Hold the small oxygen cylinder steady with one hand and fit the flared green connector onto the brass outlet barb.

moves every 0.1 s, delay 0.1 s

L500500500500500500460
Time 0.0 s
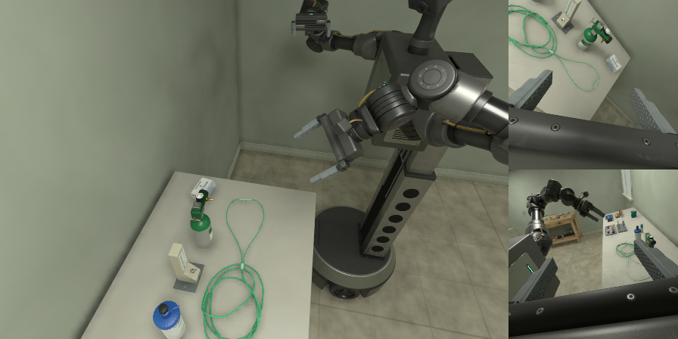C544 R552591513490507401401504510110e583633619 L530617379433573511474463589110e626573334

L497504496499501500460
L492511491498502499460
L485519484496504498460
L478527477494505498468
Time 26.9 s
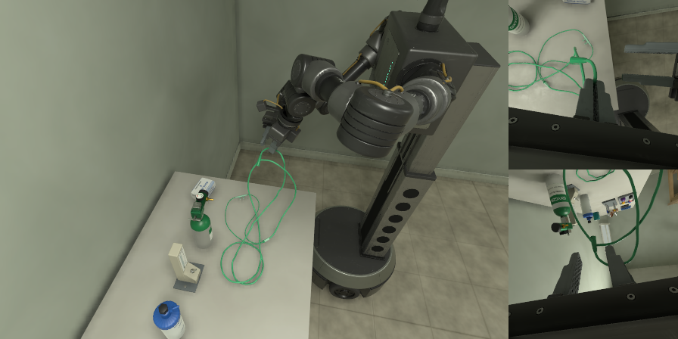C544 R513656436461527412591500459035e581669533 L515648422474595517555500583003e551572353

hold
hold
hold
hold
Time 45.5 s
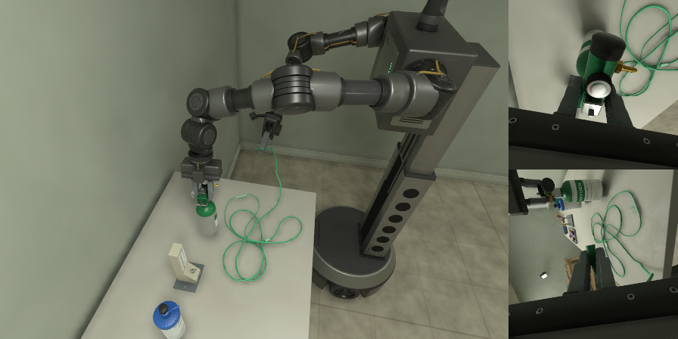C544 R508674452467538414498591541010e553624567 L464671397499598479599499490032e523582403

L518497551500496500500
L518497551500496499500
L518497551500496500500
L518497551500496500500
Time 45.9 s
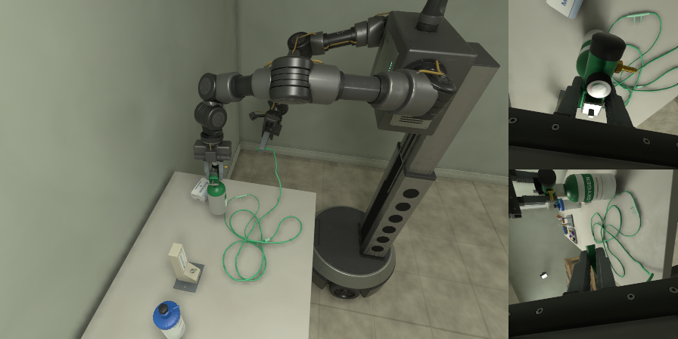C544 R508675452467538414498591541010e553624567 L470671418500598479600499496032e522580410

R497499500 L517497548500496500500
R492499500 L515498543501496500500
R487499499 L512501534501497500500
R485499499 L508505521500498500500e500501515
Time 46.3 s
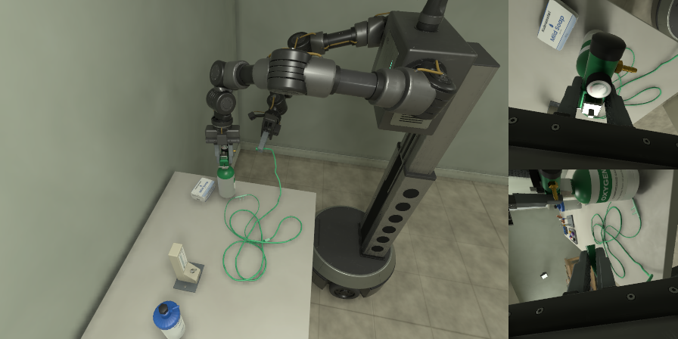C544 R505675453467538413498591541010e552623565 L477671437501598479600500502032e522581419

R483499499 L505509511e499505512
R483499500 L503510507e499506508
R485499499 L502506504e499505505
R487499499 Le500501502
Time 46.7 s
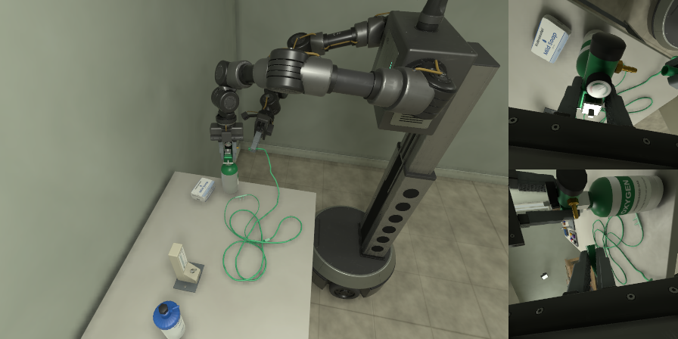C544 R498674452467538413498591541010e551623562 L478676442501598479600499503032e521583422

R491499500 L501498500
hold
L501498500
hold
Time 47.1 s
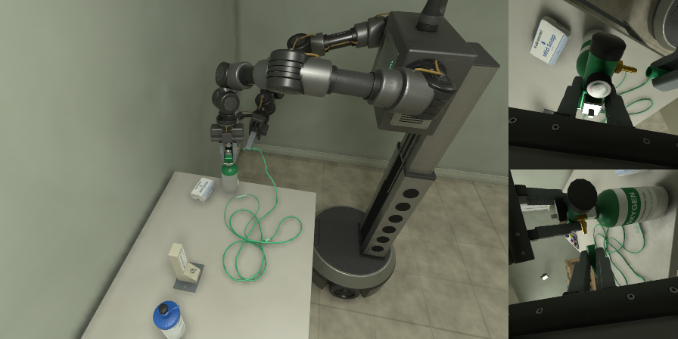C544 R495674452467538414498591541010e551623560 L478676442501598479600499503032e521583422

hold
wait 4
R498498500500500499500
R495497500500499498500
R493497499
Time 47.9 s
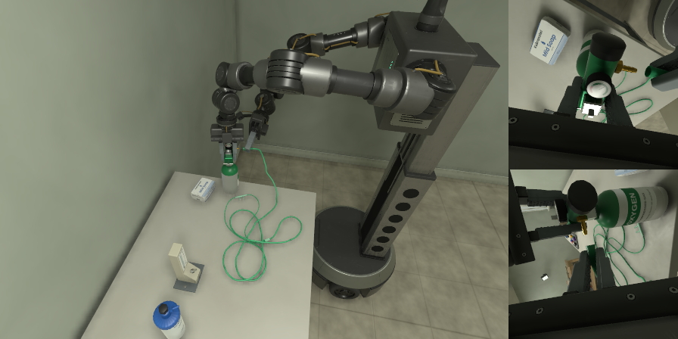C544 R494674452468538413499591541010e551622560 L478676442501598479600499503032e521583422

R494499499500499499500
R494499500
R495499500
R496499500
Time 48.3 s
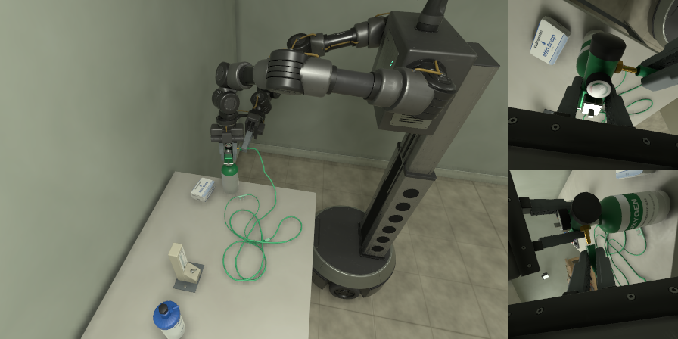C544 R491673452469539413500591541010e550622557 L478676442501598479600499503032e521583422

R496499500
R495500500 L502498500
R495500500 L504498500500501500500
R495500501
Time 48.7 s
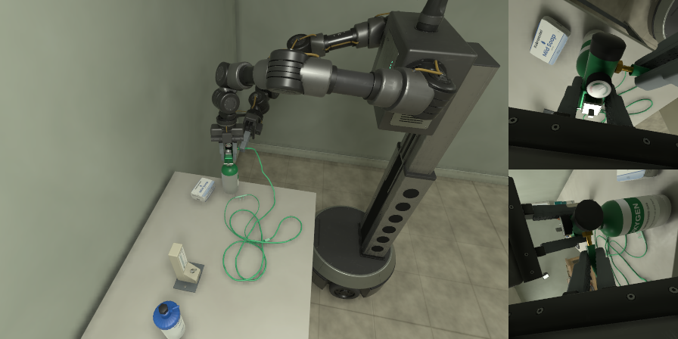C544 R490673451470539413500591541010e550622556 L478676442501598479600500503032e521583421

R493500501 L505498501500502499500
R493500501 L506498501500503499500
R492500501
R490500502 L507498501500503498500
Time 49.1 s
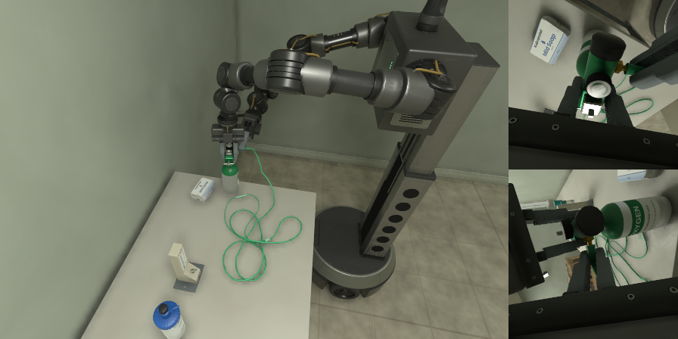C544 R489674451471539412499591540010e550622555 L479676442500598478600501502032e521583421

R489500502 L508498502501504498500
R489500502
hold
R490500503
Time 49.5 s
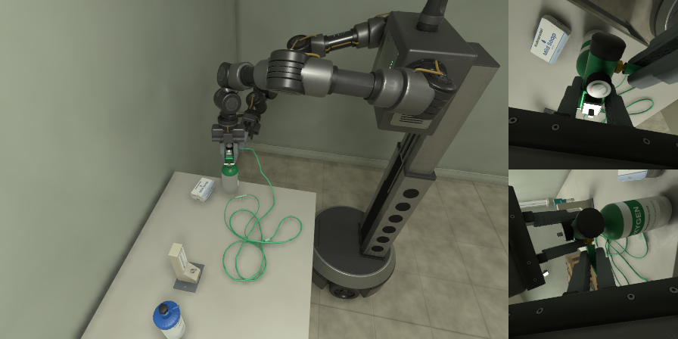C544 R488674451472539412499591540010e550622554 L479676442499598478600501502032e521583420

hold
R492500503501502501500
R493499503 L506499502501503498500
R495499502 L503499502501501498500
R496499502500501501500 L501498502501500498500
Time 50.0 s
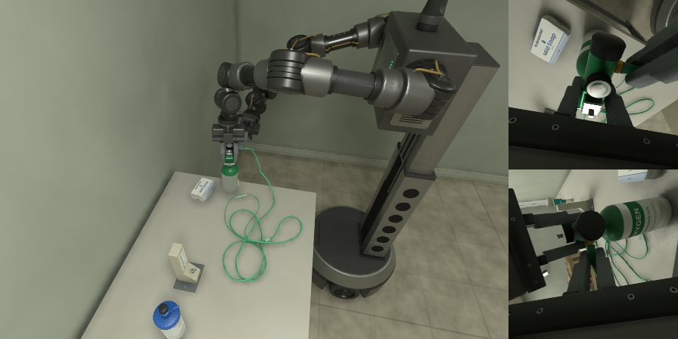C544 R488674451472539412499591541010e550622554 L479676442499598478600501502032e521583421

R499499502 L500498502501500498500
R501499501 L500498501
R504499501500500500500
hold
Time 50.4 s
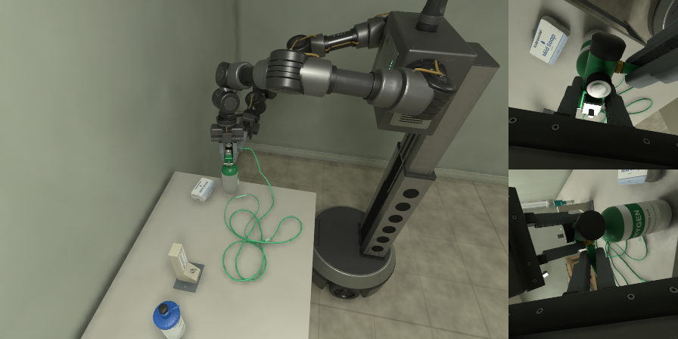C544 R487673451471539413499591541010e550622554 L478676442501598478600499502032e521583422

L500498500500499500500
hold
hold
R501499500500500500500
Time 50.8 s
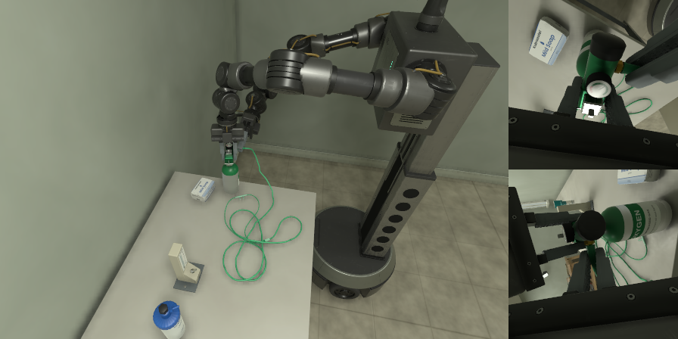C544 R488673452471539412499591541010e550622555 L479676442502598479600499503032e521583422

hold
hold
hold
R501499500
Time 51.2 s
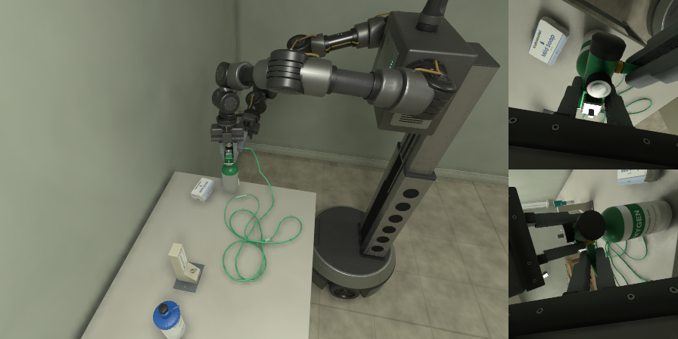C544 R487673452471539413499591541010e550622554 L478676442502598479600499503032e521583422

hold
hold
hold
R501500500500500500520
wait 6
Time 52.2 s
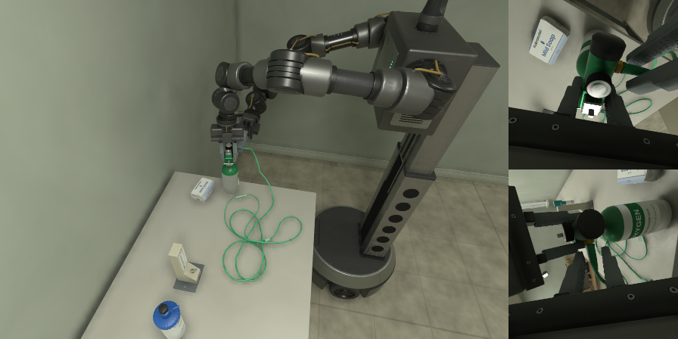C544 R488674451471539413499591541030e550622554 L478676442502598479600499503032e521583422

R503496506
R507493514
R511489522
R514488526500499500530
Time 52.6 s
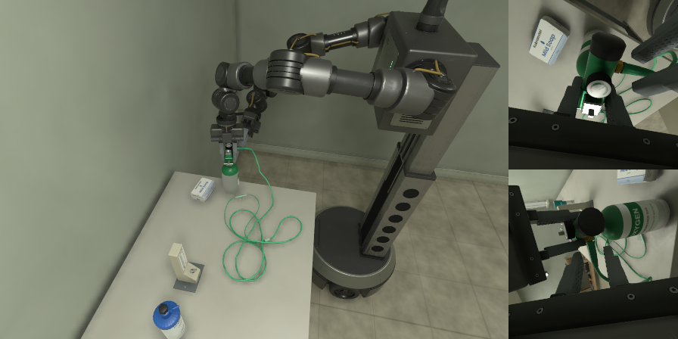C544 R489672455471539413499591541030e551620561 L478676442502598479600499503032e521583422

R517487527 L500494498
R522488526 L498486495
R530487526 L496483487500501500500
R538486528 L494486480500502500500
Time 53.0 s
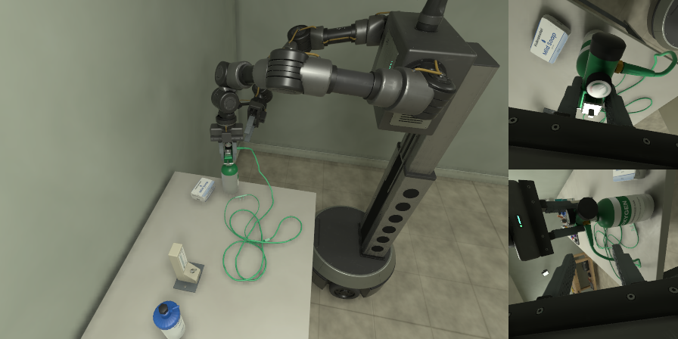C544 R497667466471539413499591541060e554616577 L477674441502598479600499503032e522581421

R543485530e516488544 L492491469500503501500
R544485530e519487544 L488494461500503501500
R541486529e520488540 L485497454500503500500
R538488525e520491535 L484497452500504500500
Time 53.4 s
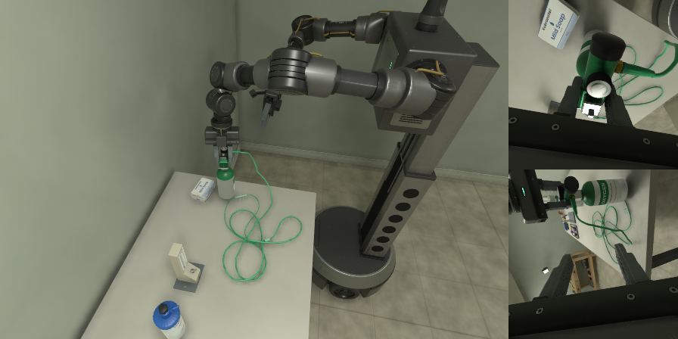C544 R514661479471539413499591541060e561611595 L473671427500598479600499499032e522580412

R530490520e516492526 L485497452499504500500
R522493515e512495518 L485497452499504500500
R513496509e507497510 L484497453500504500500
L484497451500504501500
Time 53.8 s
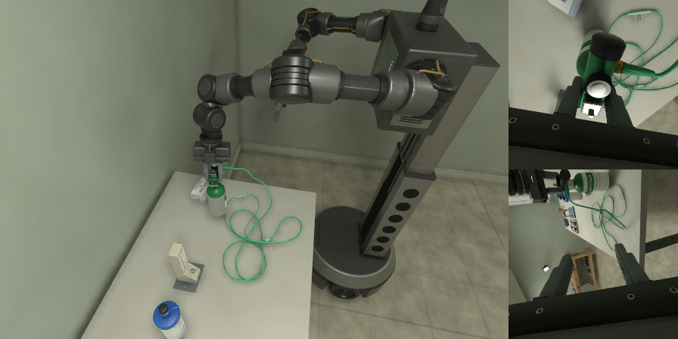C544 R525657486471539413499591541060e566609603 L467672407500598479600499493032e522582405

L484497453499504501500e500514489
L486498456499504500500e498518496
L489497465500503500500e498515501
L492496475e499510503
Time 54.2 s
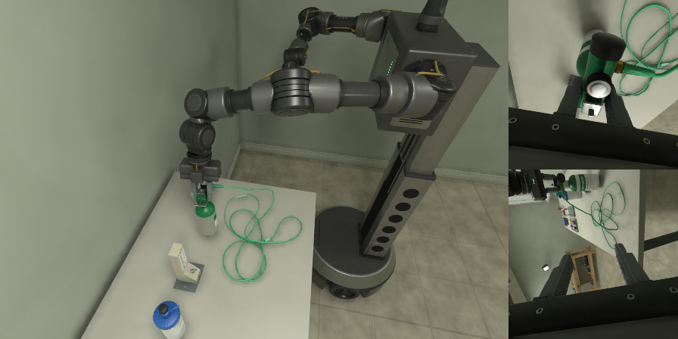C544 R525657486472539412499591541060e566609603 L460672387499598479599499488032e522588402

L496496487499501501500e499507502
L499496496499501500500e499502502
Le499497501
hold
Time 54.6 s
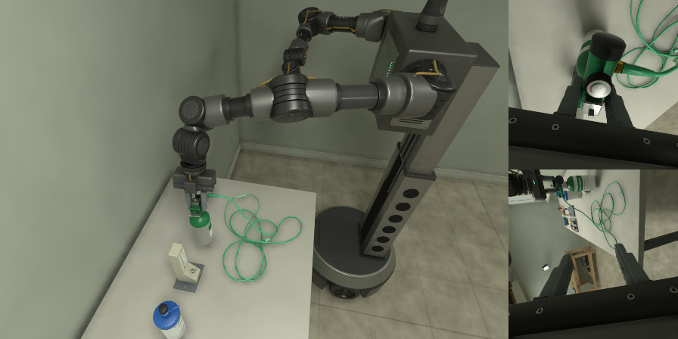C544 R525657487472539412499591541060e566609603 L458672382498598479599499486032e522590403

hold
hold
hold
L501502500
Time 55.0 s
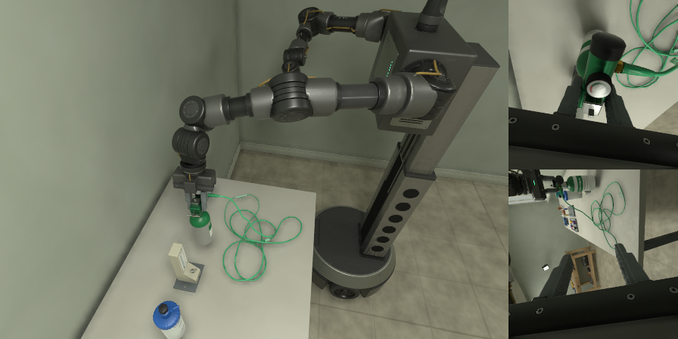C544 R525657487472539412499591541060e566609603 L458672382498598479599499486032e522590403

L501508500
L501511501
L501511501500500500528
L501506501
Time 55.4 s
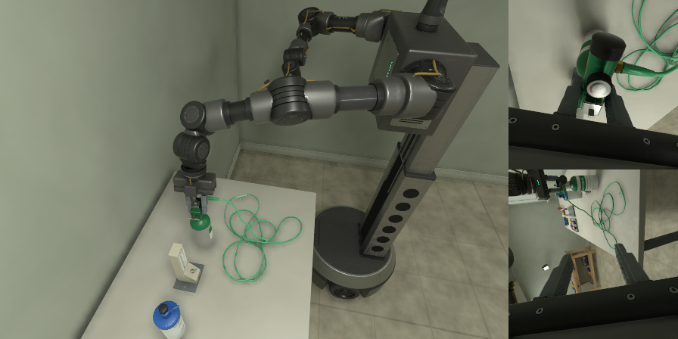C544 R525657487472539412499591541060e566609603 L458676382498598479599499486033e522593403

hold
L501501500
L501499500
L501491502
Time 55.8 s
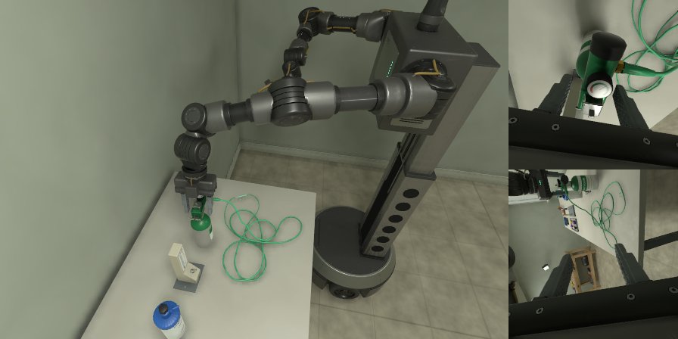C544 R525657487472539412499591541060e566609603 L459677382498598479599499486060e522593403

L501480504
L502471507
L505467508500500500510
L510467508
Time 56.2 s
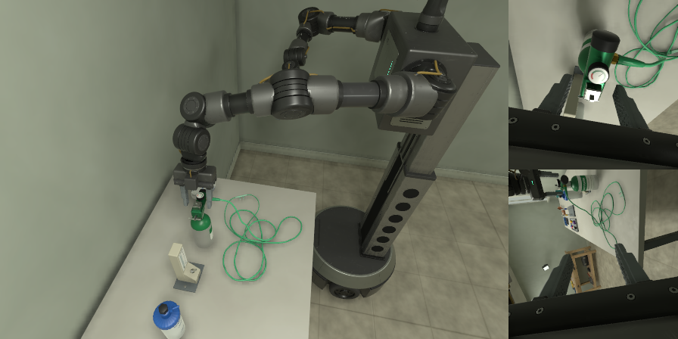C544 R525657487472539412499591541060e566609603 L459666385498598479599499486060e523585402

L517469507
L528470508
L537470509
L541472509
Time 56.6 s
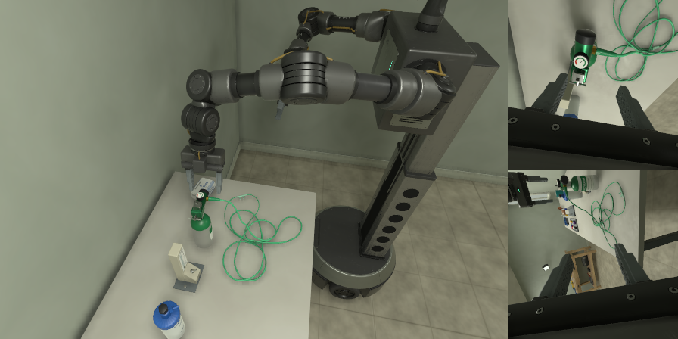C544 R525657487472539412499591541060e566609603 L469654388497598479599500486070e529570390

L539474508
L529481506
L519488504e511483491
L510495502
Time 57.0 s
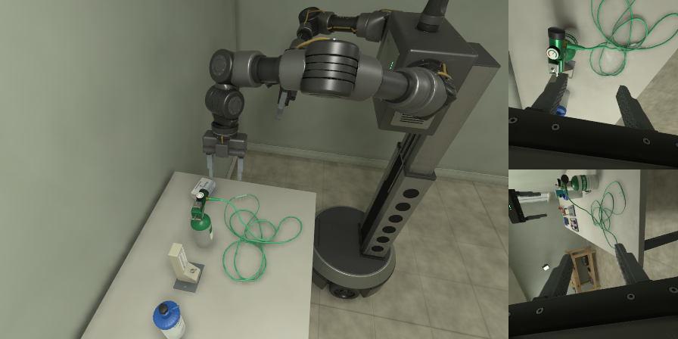C544 R526657487472539412499591541060e566609603 L482645391497598479599500486070e536561380

hold
hold
L500500500
hold
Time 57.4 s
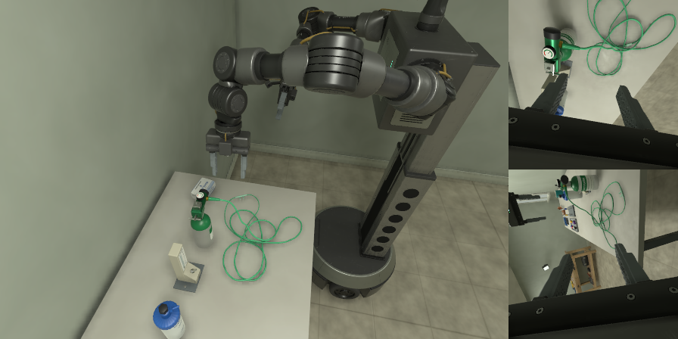C544 R525657487472539412499591541060e566609603 L483645391498598479599499486070e537559380

hold
hold
hold
hold
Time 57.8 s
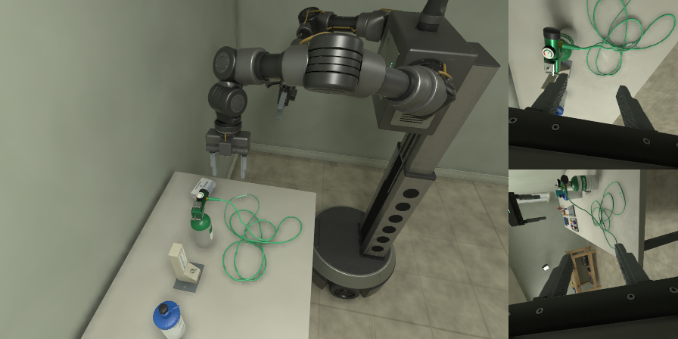C544 R525657487472539412499591541060e566609603 L483645391498598479599499486070e537560380

hold
hold
hold
hold
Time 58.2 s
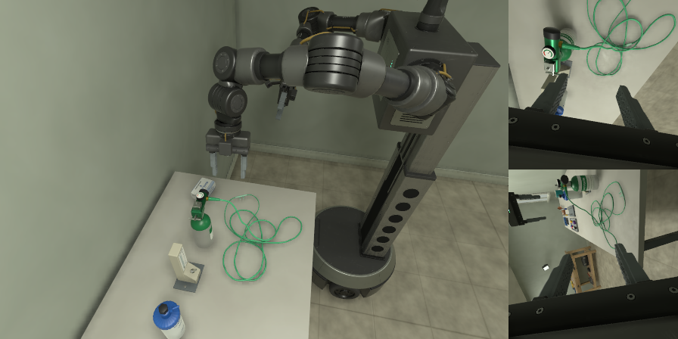C544 R525657487472539412499591541060e566609603 L483645391498598479599499486070e537560380

done
